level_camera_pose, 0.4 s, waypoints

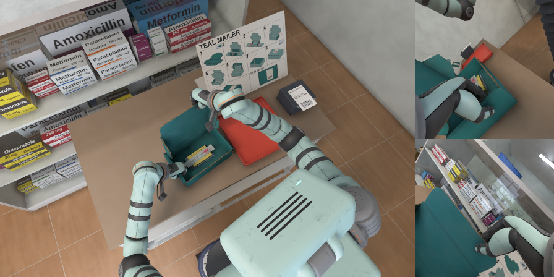R -38 726 465, -17 97 18, -68 -25 69, 1, tips 13 31 105, 17 45 106, 3 45 106. L -107 943 286, 3 100 2, -79 3 -62, 4, tips 13 -29 104, 18 -46 105, 4 -47 105. Base. Camera 1719, 0 91 42, 100 0 0
R490682366483597518432475569001t500500500i500500500m500500500 L473736322503600502421503438004t500500500i500500500m500500500 B500500500

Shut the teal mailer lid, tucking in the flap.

R490682366483597518432475569000t505536478i498474486m501489493 L473736322503600502421503438000t502483493i499509497m500507497
